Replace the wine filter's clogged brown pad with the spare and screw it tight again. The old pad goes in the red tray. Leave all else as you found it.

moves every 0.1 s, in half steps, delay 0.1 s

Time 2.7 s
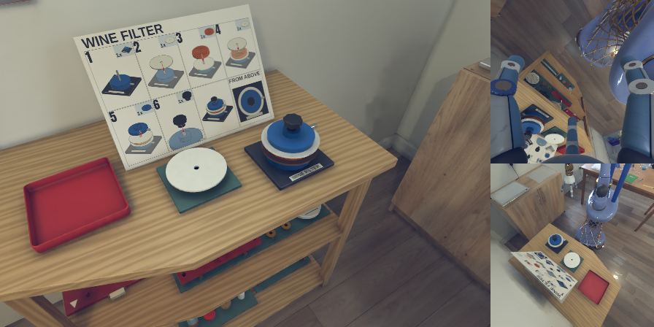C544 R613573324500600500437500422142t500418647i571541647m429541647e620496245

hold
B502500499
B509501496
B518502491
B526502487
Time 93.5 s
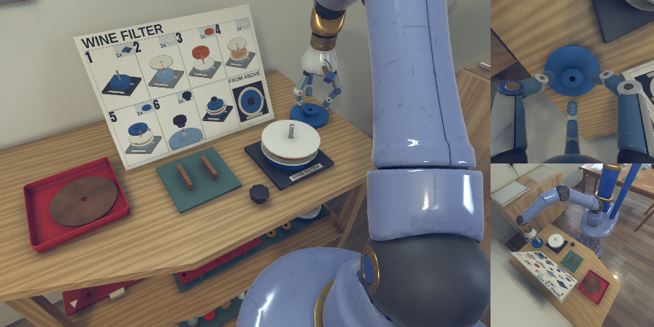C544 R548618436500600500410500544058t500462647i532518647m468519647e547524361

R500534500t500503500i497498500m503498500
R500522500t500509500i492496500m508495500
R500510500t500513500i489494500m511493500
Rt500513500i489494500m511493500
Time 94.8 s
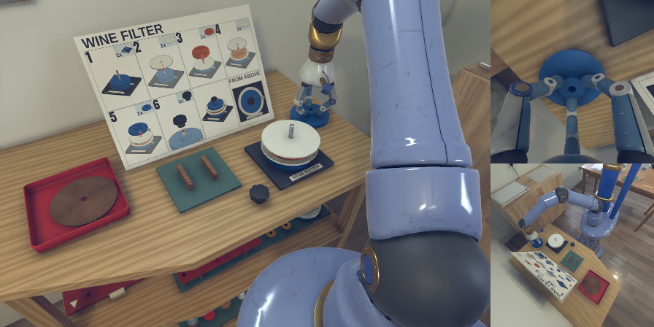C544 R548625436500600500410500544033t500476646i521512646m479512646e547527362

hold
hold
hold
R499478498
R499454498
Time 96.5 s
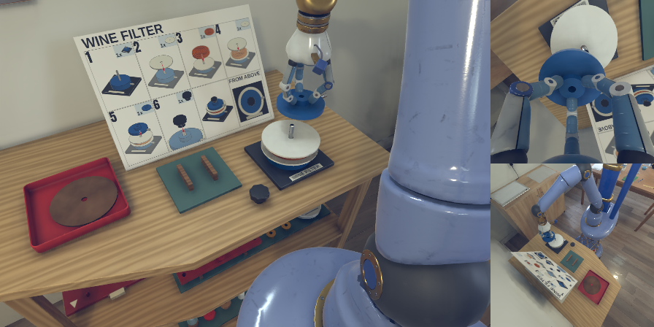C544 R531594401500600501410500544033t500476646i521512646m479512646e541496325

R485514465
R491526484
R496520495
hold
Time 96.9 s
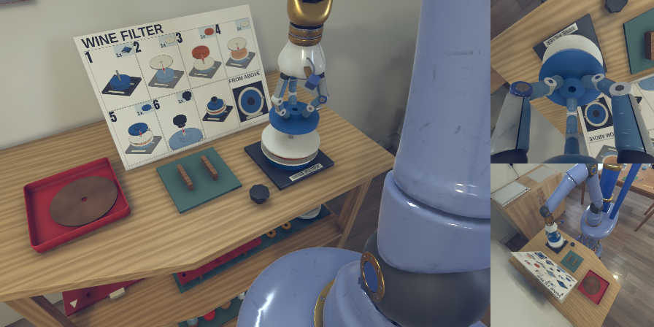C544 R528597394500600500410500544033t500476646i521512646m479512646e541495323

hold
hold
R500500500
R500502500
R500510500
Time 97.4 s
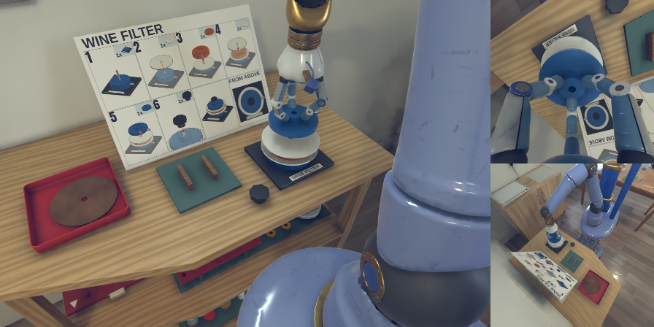C544 R528597394500600500410500544033t500476646i521512646m479512646e541495324

R500516500
R500524500
R500532500
R500536500
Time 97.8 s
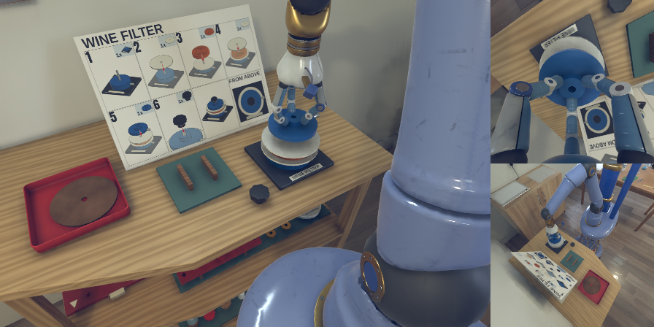C544 R528601394500600500410500544033t500476646i521512646m479512646e541496325

R500536500t500510496i487493494m514492493
R500522500t500503499i495498498m505497498
R500506500500498500500t500499500i501500500m499500500
Rt500499500i501501500m499501500
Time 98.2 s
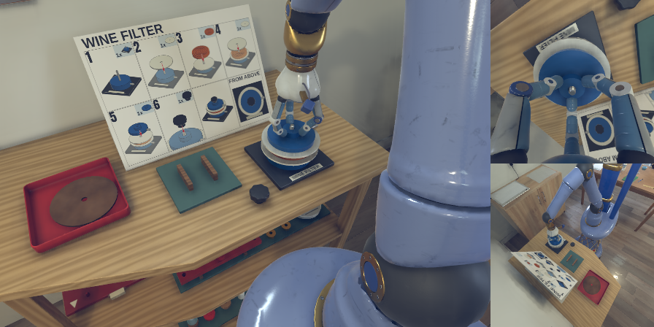C544 R528608394500600500410500544033t500476646i521512646m478512646e540497329

Rt500498500i501501500m499501500
Rt500498500i502501500m499501500
Rt500494500i505503500m495503500
Rm495503500
hold
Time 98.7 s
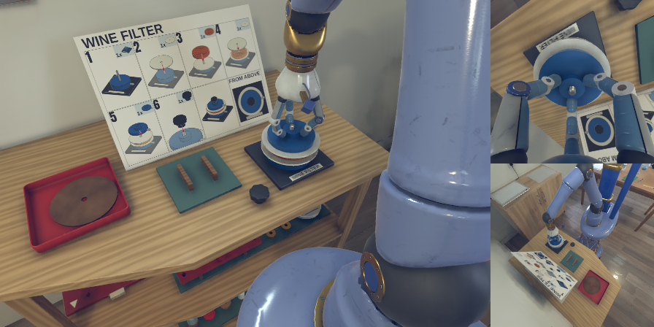C544 R528608394500600500410500543044t500470646i525515646m474514646e540497329

R500496500t500498500i502501500
R500478500
R499460498t500497500i503502500m498502500
R496448495t500495500i505503500m496503500
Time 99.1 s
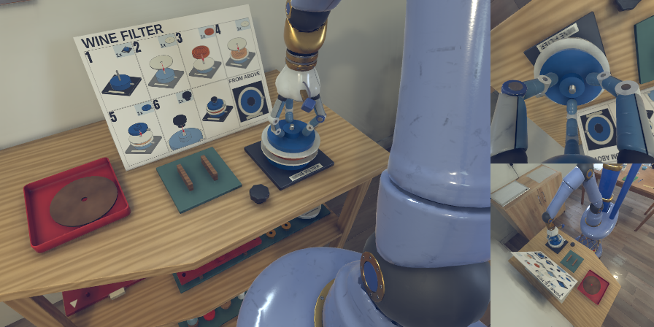C544 R528605394500600500410500543050t500467646i528516646m471516647e540496327

R491448486
R481470466
R470496446
R459514429
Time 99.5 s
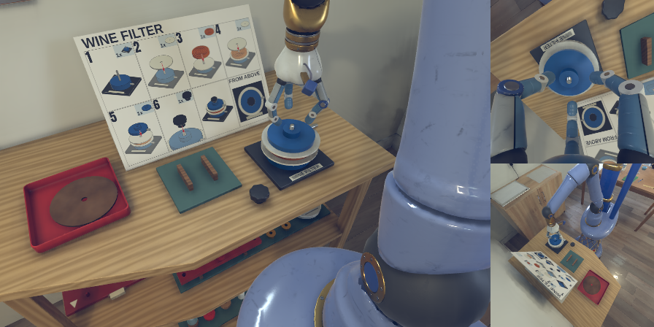C544 R525597389500600500410500543059t500462646i533519646m468519647e540493318

R450524415
R448528409500502500500
R451534413
R461548430
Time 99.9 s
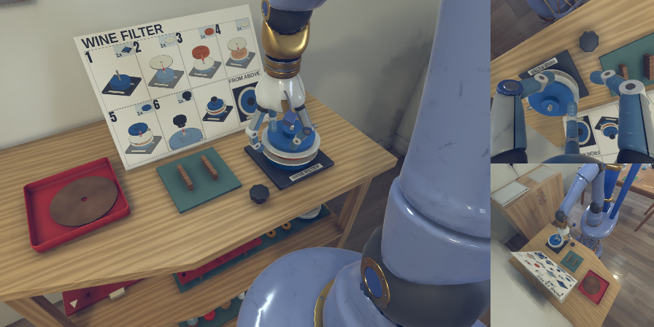C544 R514602371500600501410500544060t500462646i533519646m467519647e539491309

R470560453
R483558474
R494544489
R499524498
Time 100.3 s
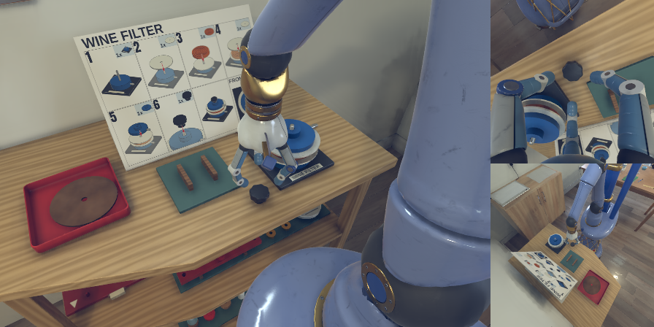C544 R509613362501600501410500544060t500462646i533519646m467519647e536491312

hold
hold
hold
R502516499
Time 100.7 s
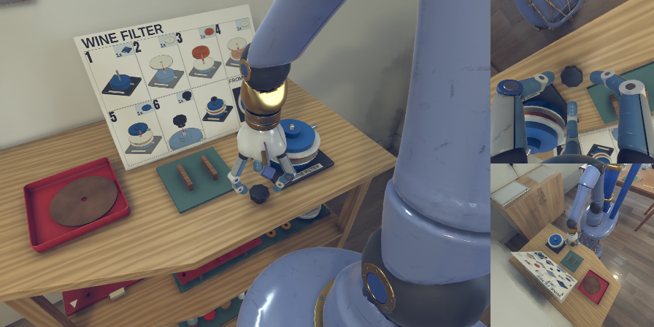C544 R509616361500600500410500544060t500462646i533519646m467519647e536492314

R502532499
R502538499
R502534499t500502500i498499500m502499500
R500522500t500508500i493496500m507496500
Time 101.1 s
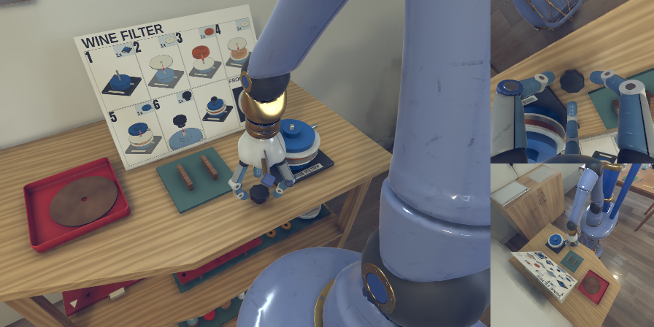C544 R509622361500600500410500544060t500462646i533519646m467519647e534494319

R500510500t500511500i490494500m510494500
Rt500511500i490494500m510494500
Rt500510500i490494500m509495500
R500500500t500504499i495497498m506497498
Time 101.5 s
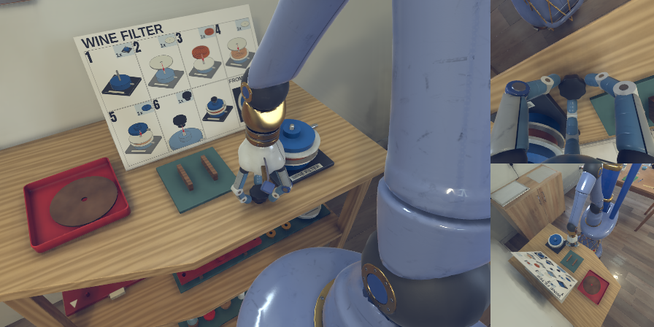C544 R509625361500600500410500544040t500473646i524514646m476514647e533495321

Rt500509496i488493494m513492494
Rt500515492i480488489m521488488
Rt500516492i480488489
R500496500i480489490
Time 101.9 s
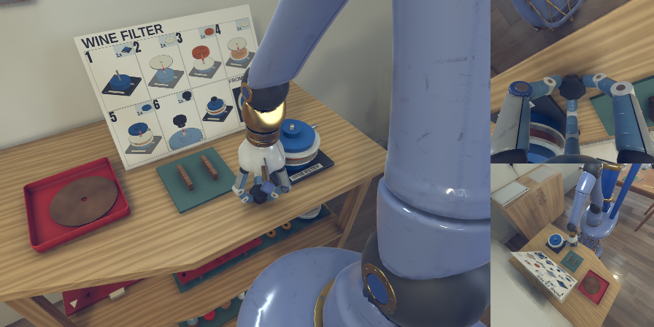C544 R509625361500600500410500544035t500475646i522513646m478512646e533495321

R500480500t500515494
R500460500
R502436499m520488489
R503422501
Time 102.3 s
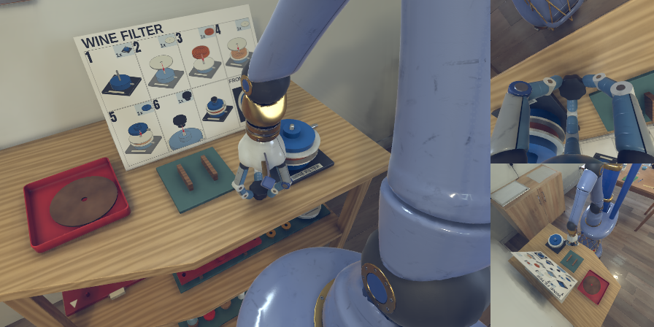C544 R509619361500600501410500544035t500475646i522513646m478513646e536492314

R506422511
R511432522498494501500
R515452527498472501500
R515470527499444498500
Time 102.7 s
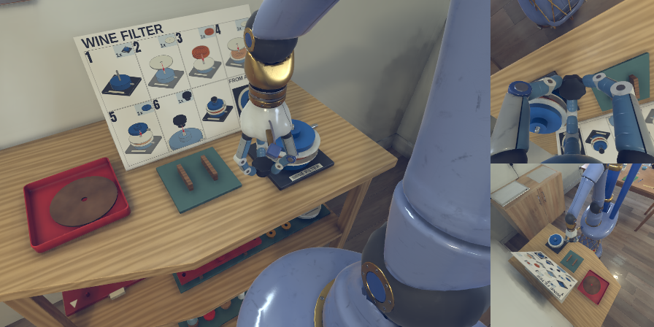C544 R511604364500600500410499543035t500475646i522513646m478512646e539490306

R515480527499422498500
R515486529499410498500
R520488536500404500500
R521488541502404499500
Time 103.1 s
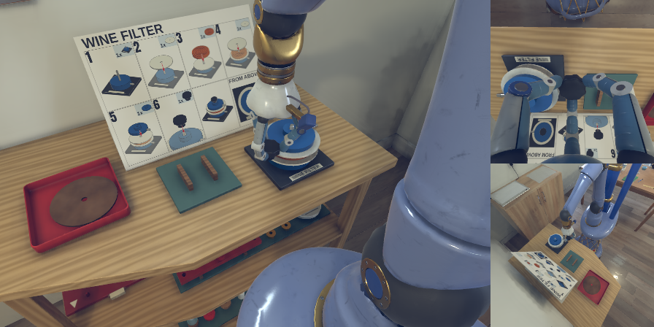C544 R515599370500600500402500481035t500475646i522513646m478512646e540490309

R524488543502404499500
R524488543500404500500
R525488547500404500500e513506529
R527488546502404499500
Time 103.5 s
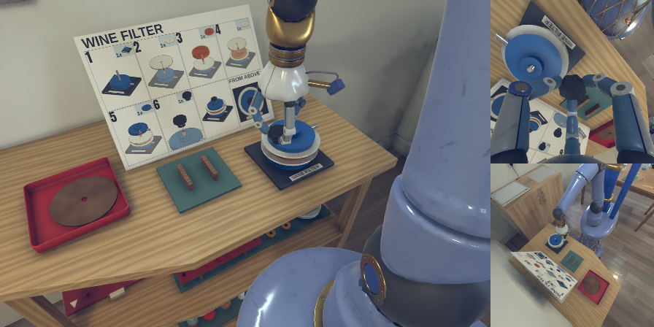C544 R520596380500600499439499421035t500475646i522513646m478512646e542492315

R526488544502404499500
R523488541502406499500
R516494531502428499500
R509498516502452499500e531506518
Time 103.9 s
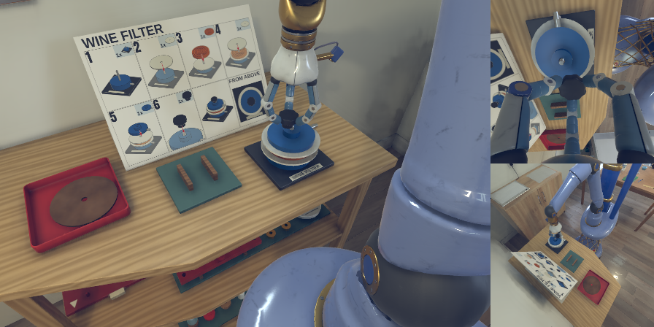C544 R525594389500600500504500400035t500475646i522512646m478512646e544493320

R505498509499462498500e562512522
R510496512500466500500e577518526
R509500516503470501500e574522529
R510506518503476501500e565526532
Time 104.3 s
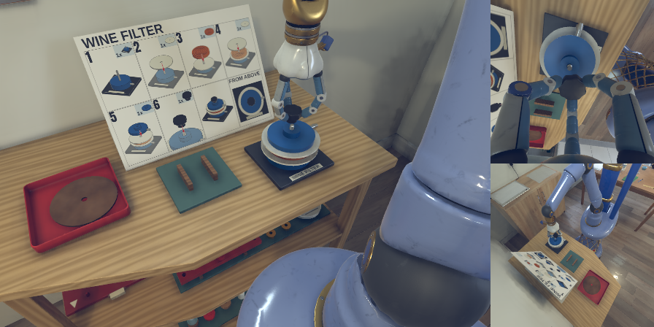C544 R527594391500600499529499404035t500475646i522513646m478512646e555496324

R507518515500486500500e548526533
R502526508e532522528
R501518502
hold
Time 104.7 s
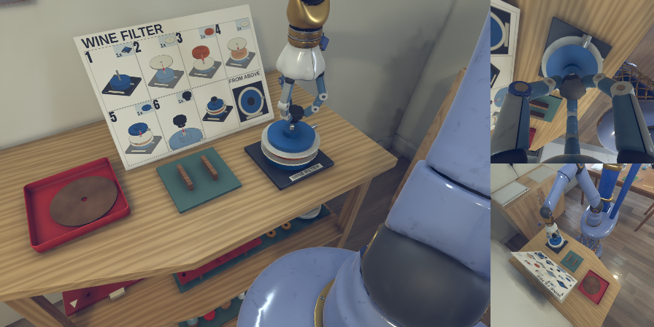C544 R528597394500600500541500409035t500475646i522512646m478512646e566501330

R500500500
hold
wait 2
R499500498
R497502499e508504504
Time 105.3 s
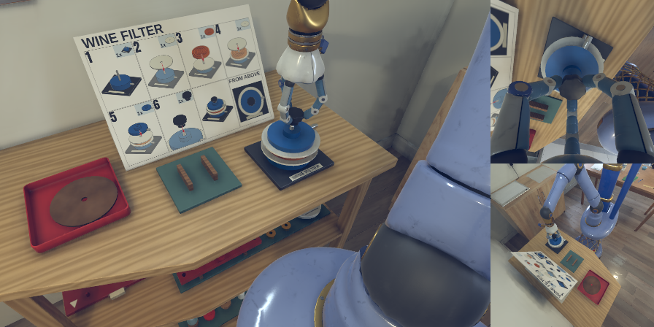C544 R528598394500600500540500409035t500475646i522512646m478512646e566501331

R497506499e513508508
R500508500e513508508
R500508500e513508507
R500506500e513510507
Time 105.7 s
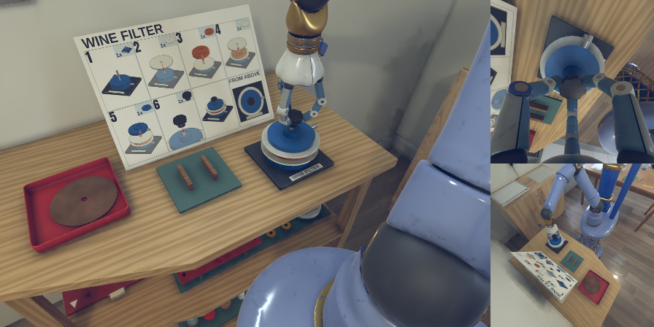C544 R528600394500600500540500409035t500475646i522513646m478512646e569503333

R500506500i480490490e513510507
R500504500e513508507
R500504500e510506505
R500498500e497498499
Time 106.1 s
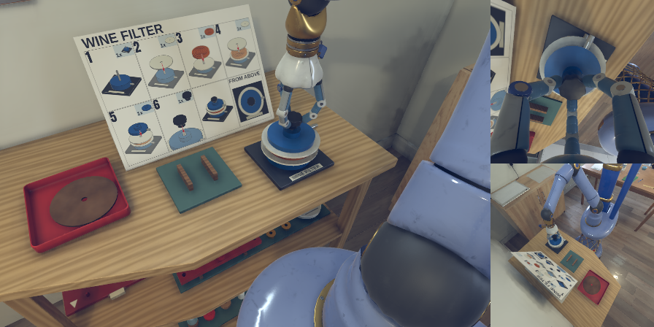C544 R528601394500600500540500409035t500475646i522513646m478512646e571505334

R500498500
hold
hold
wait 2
R500498500500530500500
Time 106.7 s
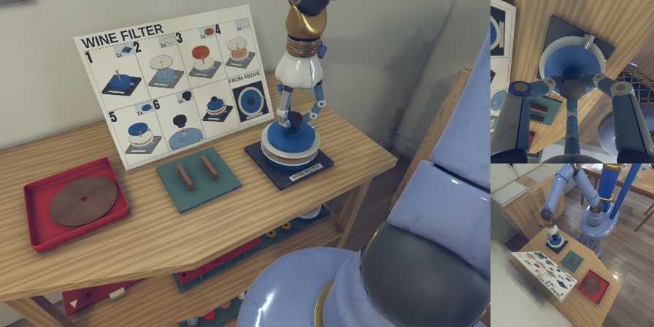C544 R528601394500600500540500409035t500475646i522513646m478512646e571504334

R500500500500564500500
R500500500500588500500
R500498500500602500500m519487490
R500500500500608500500
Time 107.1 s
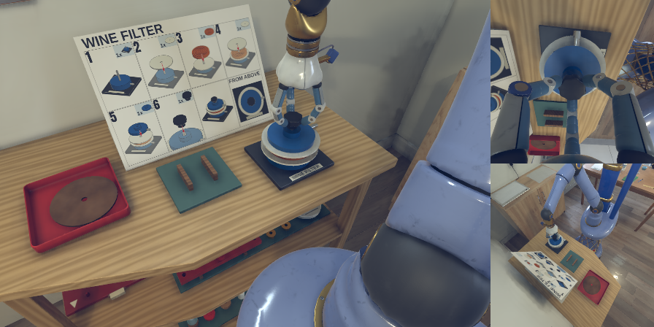C544 R528601394500600500491500400035t500475646i522512646m478512646e564501332

R500500500500610500500
R500500500500610500500
R500500500500610500500
R500500500500610500500
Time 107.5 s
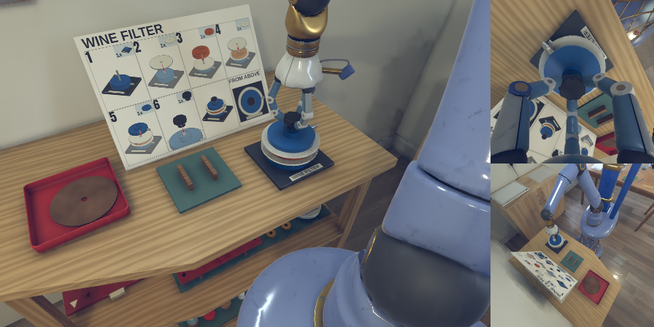C544 R528601394500600500420500440035t500475646i522512646m478512646e557499329

R500500500500610500500
R500500500500610500500e484496495
R500500500500610500500
R500500500500610500500
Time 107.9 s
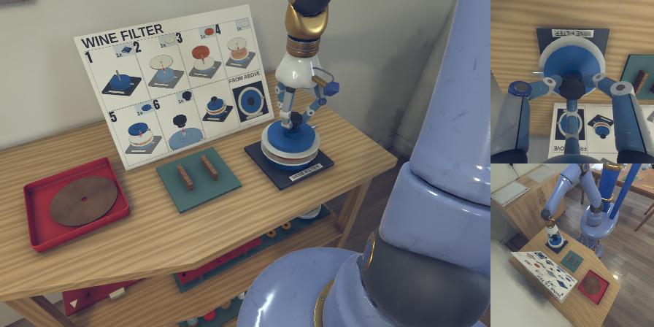C544 R528601394500600500400500509035t500475646i522512646m478512646e554498328

R500500500500612500500
R500500500501610502500
R500500500501610502500
R500500500500610500500
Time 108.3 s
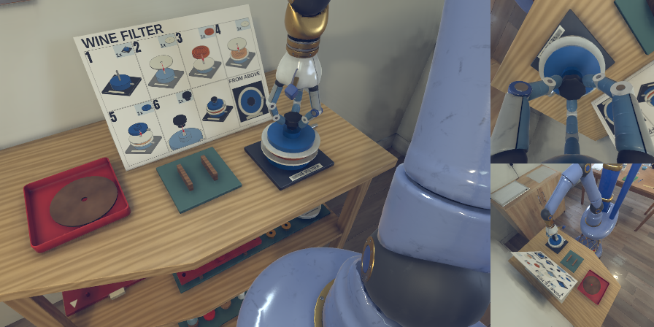C544 R528601394500600500448500585035t500475646i522512646m478512646e548497327

R498500501500610500500
R498500501501610502500
R500500500501610502500e491498497
R500500500500610500500
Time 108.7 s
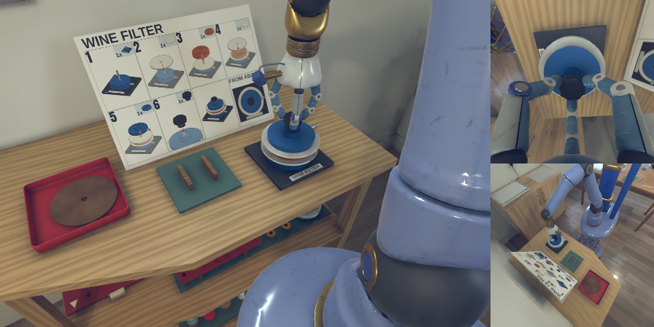C544 R528601394500600500528500596035t500475646i522512646m478512646e545496326

R498500501500612500500
R498500501500610500500
R500500500501610502500
R500500500501610502500
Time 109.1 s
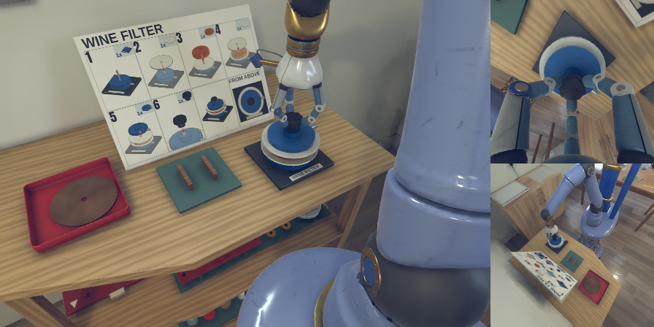C544 R528601394500600500590500543035t500475646i522513646m478512646e542496326

R497500499500610500500
R497500499500610500500e491500499
R500500500500612500500
R500500500500610500500
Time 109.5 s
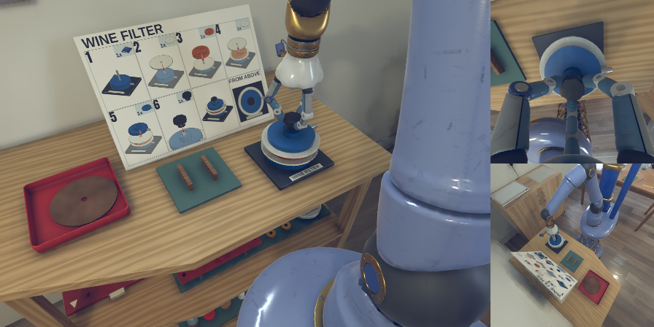C544 R528601394500600500596500472035t500475646i522513646m478512646e540496325

R497500499500606500500
R497500499500582500500
R498500501500556500500
R500500500500544500500
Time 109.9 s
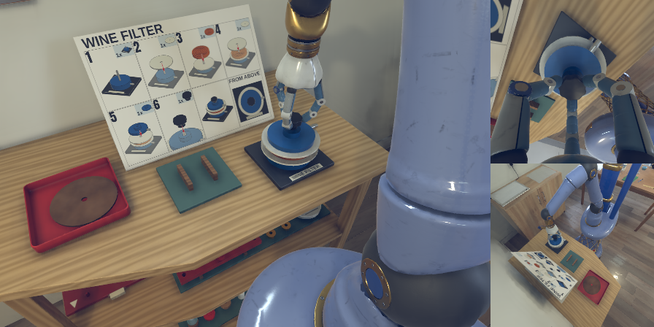C544 R528601394500600500551500414035t500475646i522513646m478512646e537496325

R499500498500542500500
R499502498498542501500e465504496
R497504499498542501500e427510494
R497504499499544498500e405518492
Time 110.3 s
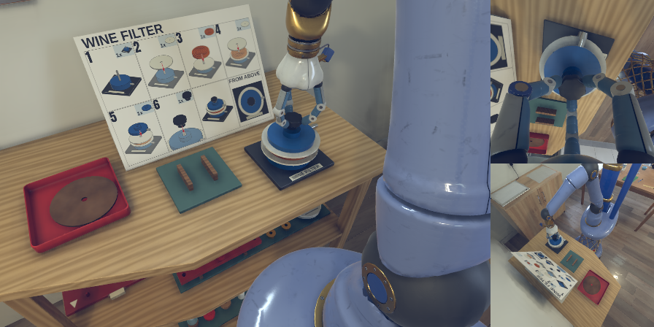C544 R528601394499600500516500401035t500475646i522512646m478512646e529497324

R497504499499546498500t500514494i483492492m517490491e399528492
R497502499500534500500t500506498i492497497m507495497e425524494
R497502499500514500500t500499500i500501500m499500500
Rt500499500i500501500m498500500
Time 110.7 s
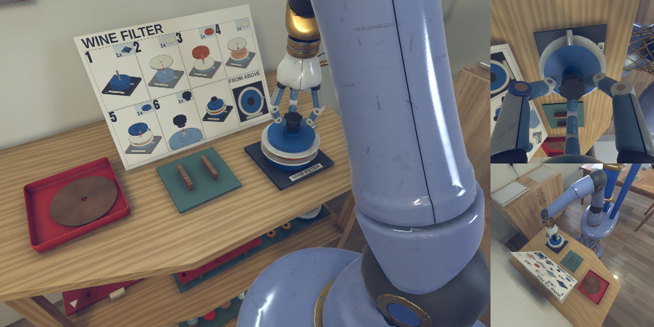C544 R528601394500600501489500401035t500474646i523512646m479513646e516500323

Rt500499500i500501500m498500500
Rt500498500i501501500m498501500
Rt500496500i503502500m496502500
Rt500495500i504503500m496503500
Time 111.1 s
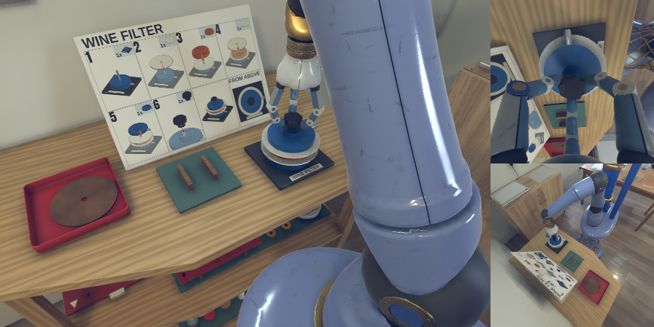C544 R528601394500600500488500401042t500471646i526514646m475514646e515501323

Ri503503500m496502500
R502500499500484500500m498502500e490504501
R500500500500456500500
R500500500500426500500
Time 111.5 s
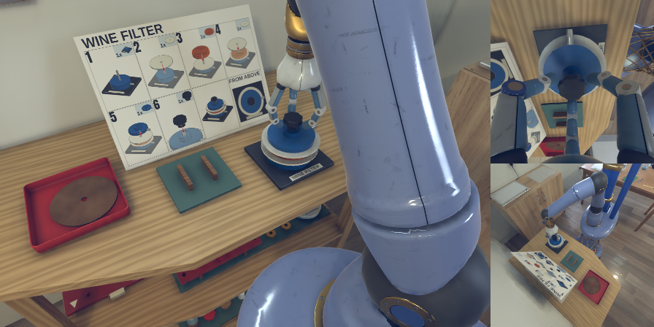C544 R528601394500600500504500400050t500467646i529517646m472516646e514501323

R503498501500404500500
R503498501502394499500
R500498500502390499500
R499498498500390500500
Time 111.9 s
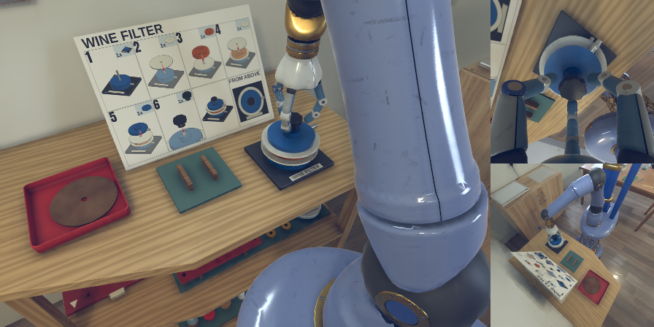C544 R528601394500600500572500431050t500467646i529517646m472517646e520499323

R500500500500390500500
R501498502500390500500
R500498500500390500500
R500498500501390502500
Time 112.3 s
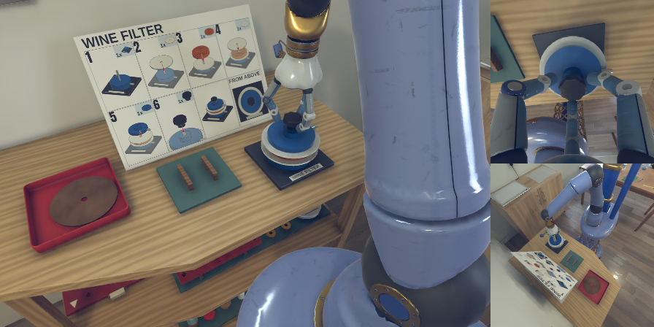C544 R528601394500600500600500497050t500467646i529517646m472517646e524498324

R500500500501390502500
R500500500500390500500
R500500500502390499500
R500498500500390500500
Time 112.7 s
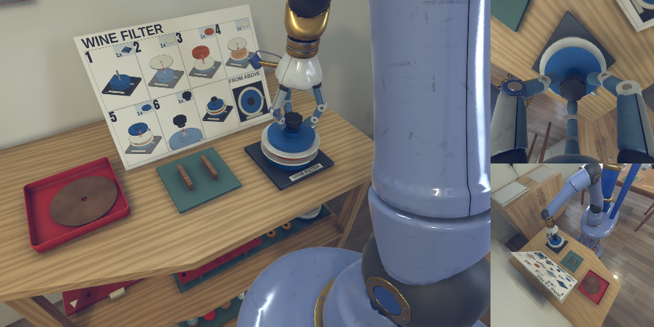C544 R528601394500600500561500579050t500467646i529517646m472517646e530496324

R500498500500390500500
R501500502500390500500
R500500500500390500500
R500500500500390500500
